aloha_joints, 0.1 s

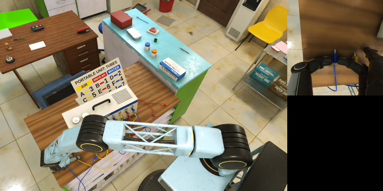R joints -41 87 1 61 -19 35 149, 678 474 5, 10 -15 -98, -5 -99 14, 9, tips 0 -18 156, 30 94 176, 0 14 159, -30 98 174. Torso joints 901. Base. Camera 147 449 1303, 36 -47 -80, -70 -71 9
[-0.710, 1.519, 0.010, 1.058, -0.327, 0.613, 2.602, 0.06, 0.000, -0.018, 0.156, 0.030, 0.094, 0.176, 0.000, 0.014, 0.159, -0.030, 0.098, 0.174, 0.901, 0.000, 0.000, 0.000]

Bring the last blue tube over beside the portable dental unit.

[-0.706, 1.521, 0.013, 1.068, -0.327, 0.588, 2.601, 0.14, 0.000, -0.025, 0.157, 0.030, 0.101, 0.173, 0.000, 0.022, 0.160, -0.030, 0.101, 0.173, 0.900, 0.000, 0.000, 0.000]
